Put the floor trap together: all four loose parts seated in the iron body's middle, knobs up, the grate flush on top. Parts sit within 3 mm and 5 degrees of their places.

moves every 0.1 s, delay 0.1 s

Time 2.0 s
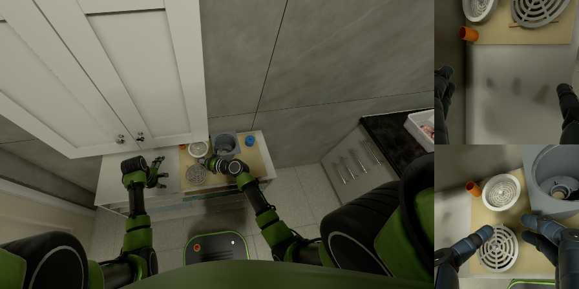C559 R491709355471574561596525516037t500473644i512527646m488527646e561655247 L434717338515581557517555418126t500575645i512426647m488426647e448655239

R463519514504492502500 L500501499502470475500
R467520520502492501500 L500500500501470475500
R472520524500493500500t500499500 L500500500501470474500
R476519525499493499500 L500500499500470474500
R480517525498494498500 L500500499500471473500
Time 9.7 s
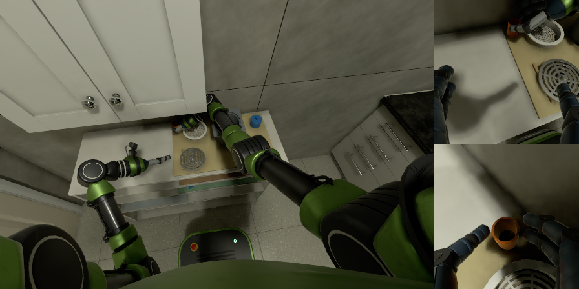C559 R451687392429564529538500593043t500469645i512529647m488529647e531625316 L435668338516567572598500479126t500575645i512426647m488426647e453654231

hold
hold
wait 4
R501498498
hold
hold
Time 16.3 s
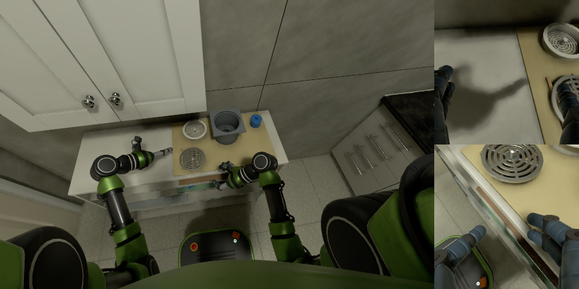C559 R507689325443573538544488589052t500465646i512534647m488534646e561653235 L433674348504568573600499495126t500575645i512426647m488426647e451655233

R530544438493502481500 L499513520501489501500
R530549441491501481500 L499511517501491501500
R529554445489501481500 L499510514501492500500
R529558449487500481500 L499507511501494500500
R528562454486499482500 L499504507501496500500
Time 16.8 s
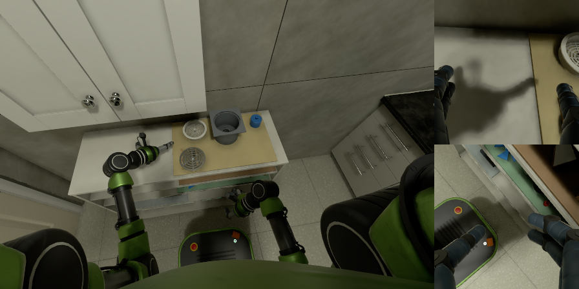C559 R519708300466589532543485589054t500464646i512535647m488535646e568646215 L432679357492567573599500510126t500575645i512426647m488426647e450655234

R526565459486499483500
R524569463486499484500
R522572467486499486500
R520574473487499487500
R518574477488499489500
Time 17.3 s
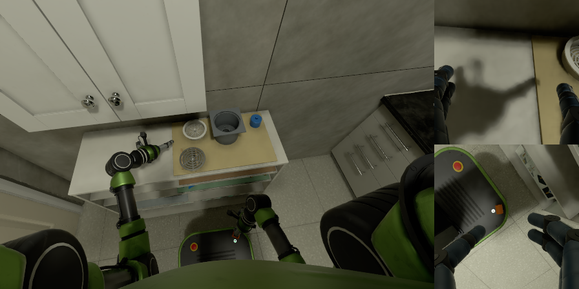C559 R531738282490599512539493592054t500464646i512535647m488535646e571646217 L432680358490567574599500514126t500575645i512426647m488426647e450655235

R513569483491499492500
R509562489493499494500
R505551493
R503538496
R502522497
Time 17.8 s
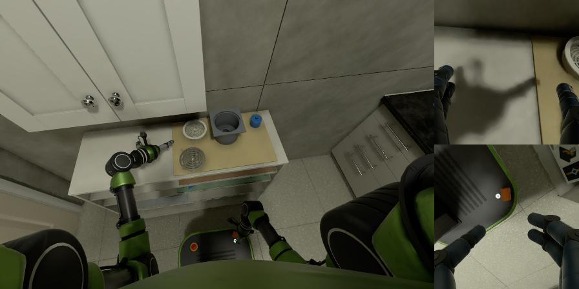C559 R536763276500600501538499593054t500464646i512535647m488535646e567652230 L432680358490567574599500514126t500575645i512426647m488426647e450655235

hold
R501503500500500500500
hold
hold
hold
R500500499
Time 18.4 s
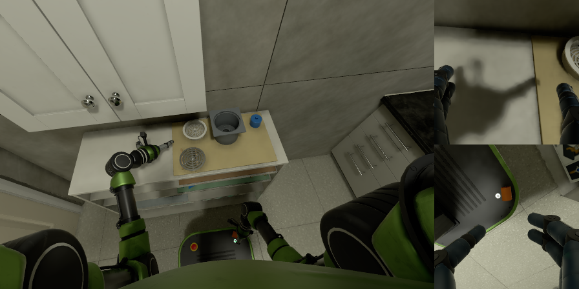C559 R536769276500600500538500593054t500464646i512535647m488535646e565653234 L432680358490567574599500514126t500575645i512426647m488426647e450655235

R500502499
R500505499e500506500 Le500506501
R500508499e500509500 Le500509501
R500511499e501513499 L501498499e499513502
R500513499e500515499 Le499515503
R500516500e500517500 Le499518503
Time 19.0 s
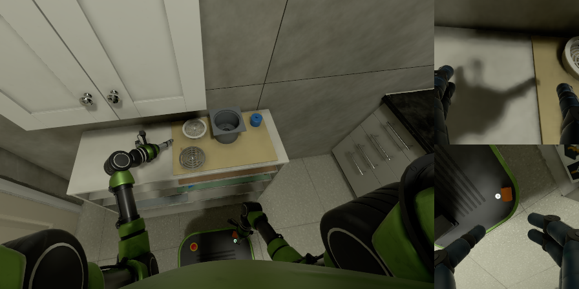C559 R536769276500600500538500593054t500464646i512535647m488535646e565652234 L432678358490567574599500514126t500575645i512426647m488426647e450654235

R500519500e500520500 Le498520504
R500521500e500522500 Le498522505
R500523500e500524500 Le498524506
R500525499e500526500 Le497526507
R500527499e500527500 Le497527509
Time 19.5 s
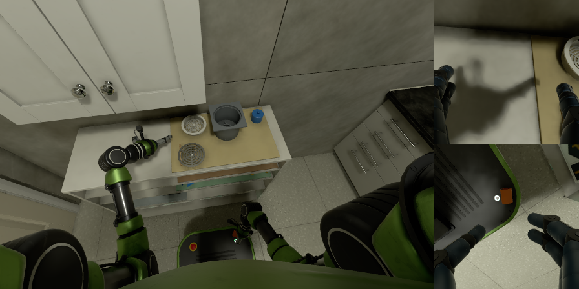C559 R536769276500600500538500593054t500464646i512535647m488535646e565652234 L432669358490567574599500514126t500575645i512426647m488426647e449654237

R500528499e500528500 Le497528510
R500528500e500528501 Le496528511
R500529500e499528501 Le496528511
R500530500e499528502 Le496527512
R500530499e499528502 Le495527513
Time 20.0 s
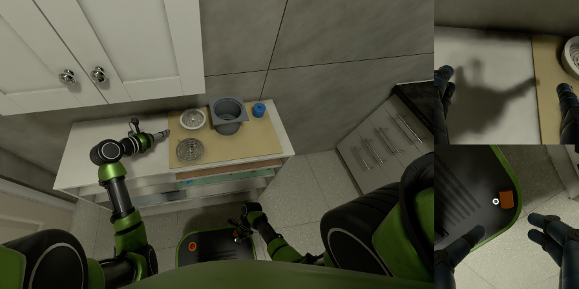C559 R536769276500600500538500593054t500464646i512535647m488535646e565652235 L432658358490567574599500514126t500575645i512426647m488426647e448654240

R500529499e499528501 Le495527513
R500528499e500528501 Le495527514
R500528500e500528500 Le495526515
R500526500e500528499 L500500499e494526516
R500525500e501528498 Le494526517
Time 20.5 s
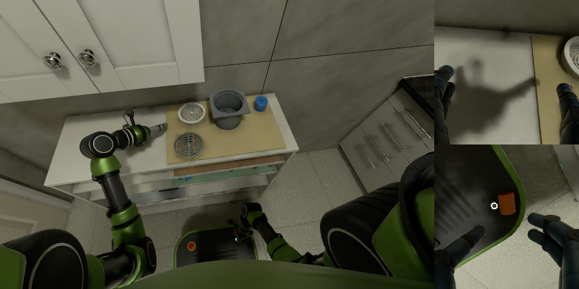C559 R536770276500600500538500593054t500464646i512535647m488535646e565652235 L432646358490567574599500514126t500575645i512426647m488426647e446653245

R500523500e501527497 Le494525517
R501521499e501524497 Le494522516
R501518499e500520498 Le495518514
R500516499e500517500 L500500499e496515511
R500513500e500514501 Le497512509
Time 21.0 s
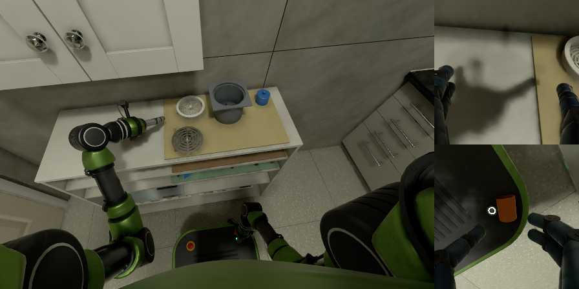C559 R536768276500600500538500593054t500464646i512535647m488535646e565652234 L432636358490567574599500514126t500575645i512426647m488426647e443653252

R500511500e500511501
R500508500e500508500
hold
hold
hold
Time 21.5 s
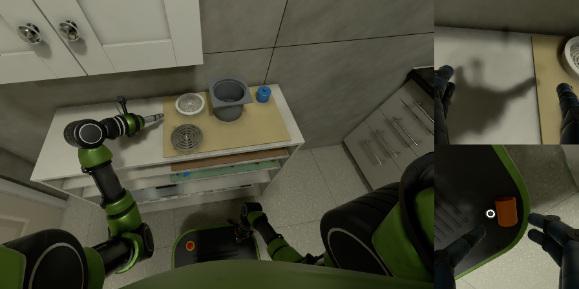C559 R536768276500600500538500593054t500464646i512535647m488535646e565652234 L432633358490567574599500514126t500575645i512426647m488426647e442653255

hold
R497508501501499500500t500501500
R494516502502497499500t500504499i500497499m500497500
R493524503502497499500t500504500i500497500
R494527503502497499500m500498500
R497526501t500506499i500495499m500495499
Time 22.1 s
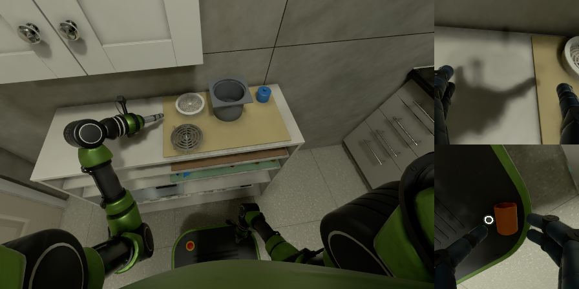C559 R535774276501600502535498594049t500467645i512533646m488533646e565653238 L432633358490567574599500514126t500575645i512426647m488426647e442653255

R498523500t500502500i500499500m500499500
R500519500t500499500i500499500m500499500
R500515500
hold
R500504500
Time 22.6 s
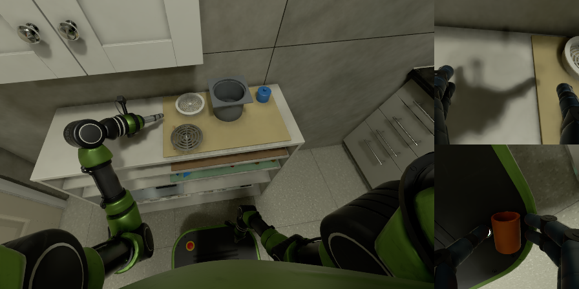C559 R534782277501600503534497594046t500468645i512531646m488531646e561655248 L432633358490567574599500514126t500575645i512426647m488426647e442653255

hold
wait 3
R500500500
R499501501
R499502501
hold
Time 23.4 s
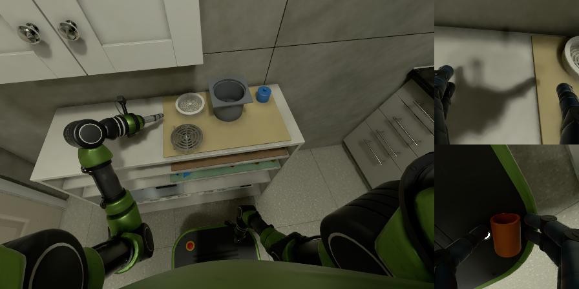C559 R534783277501600503534497594046t500468645i512531646m488531646e560655249 L432633358490567574599500514126t500575645i512426647m488426647e442653255

hold
hold
Rt500504500i500496500m500497500
Rt500505500m500496500
Ri500496500m500496500
Rt500505500i500496500m500496500
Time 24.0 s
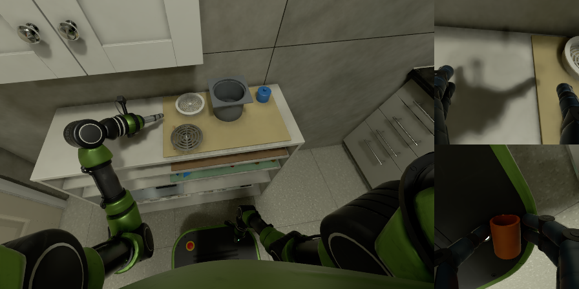C559 R534783277501600503534497594040t500471645i512528646m488528646e560655250 L432633358490567574599500514126t500575645i512426647m488426647e442653255

Rt500505500i500496500m500496500
Rt500505500i500496500m500496500
Rt500502500i500496500m500496500
Ri500499500m500500501
Rt500506498i500496499m500497499
Rt500511496i500493498m500493498
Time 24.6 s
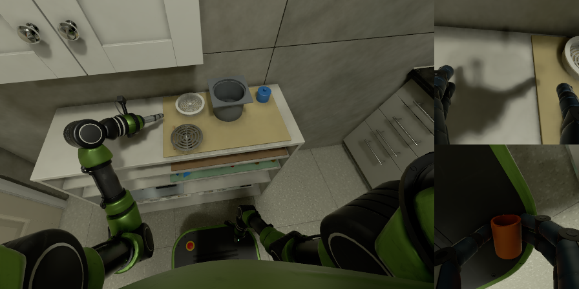C559 R534783277501600503534497594033t500475646i512524647m488525647e560655250 L432633358490567574599500514126t500575645i512426647m488426647e442653255

Rt500514495i500490497m500490497
Rt500512496
Ri500489497m500490497
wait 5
R500499500
R500497500 L500500499
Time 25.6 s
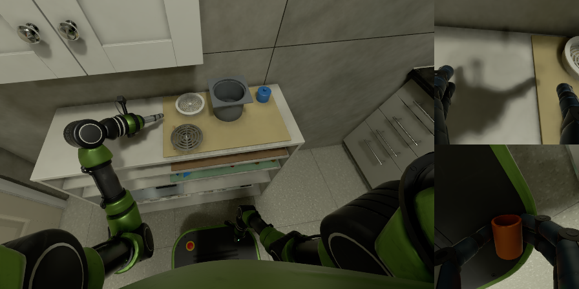C559 R534783277501600503534497594030t500477644i512524646m488524646e559655250 L432633358490567574599500514126t500575645i512426647m488426647e442653255

R500495499e500495500 Le501496496
R500492499e500492501 Le502493494
R500489499e499488502 Le503490492
R500487500e499486501 Le504488490
R500484500e499484501 Le504486489
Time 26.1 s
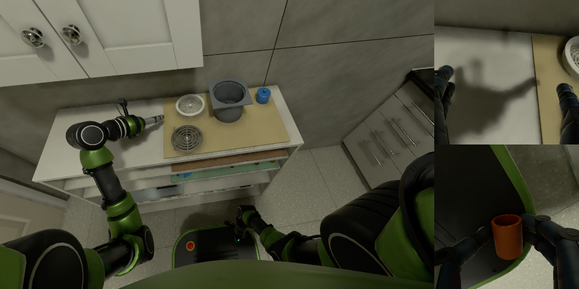C559 R534783277501600503534497594030t500477644i512524646m488524646e560655250 L432635358490567574599500514126t500575645i512426647m488426647e443653253

R500481500e500481501 Le505483487
R500479500e500479501 L501500499e505481486
R500477500e500477501 Le505479485
R500475500e500475500 Le505477485
R500473500e500474500 Le505475485
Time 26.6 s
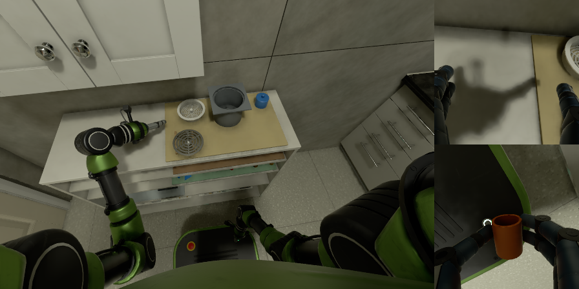C559 R534783277501600503534497594030t500477644i512524646m488524646e560655250 L432643358490567574599500514126t500575645i512426647m488426647e445654248

R501472499e500473499 L500500499e505474485
R501471499e501472498 Le505473486
R500470499e501472498 Le505473487
R500470499e501472498 Le504473487
R500470499e501472498 Le504473488
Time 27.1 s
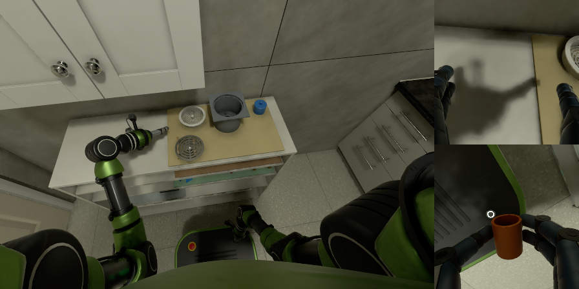C559 R534783277501600503534497594030t500477644i512524646m488524646e560656249 L432655358490567574599500514126t500575645i512426647m488426647e447656242

R500470500e501472498 Le504473489
R500470500e501472498 Le504473490
R500471500e500472499 Le503472491
R501473499e500472501 Le503472491
R501474499e499472503 L500499499e503472492
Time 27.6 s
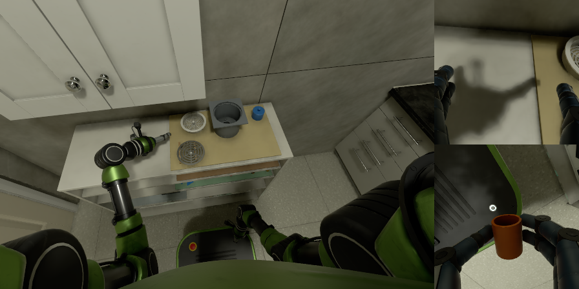C559 R534782277501600503534497594030t500477644i512524646m488524646e560656248 L432666358490567574599500514126t500575645i512426647m488426647e449656238

R500476499e497472505 Le502472493
R500478500e497474506 Le502474494
R500480500e498478504 Le502477495
R500483500e499482502 Le501481496
R500485500e500485500 L501498499e501485497
